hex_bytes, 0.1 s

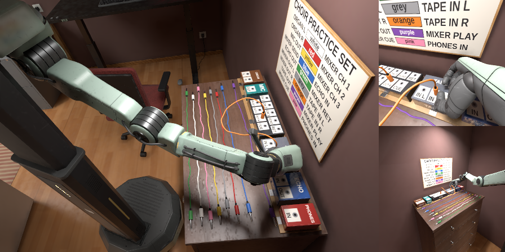R 229 716 450, -3 82 58, 100 1 4, 10, tips 22 36 129, 23 78 131, 8 52 86, -13 49 77. Base. Camera 797, -9 76 65, 99 12 0

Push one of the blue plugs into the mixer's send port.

81D7FF752800800800EB0800800800800800800800800800800800800800800800
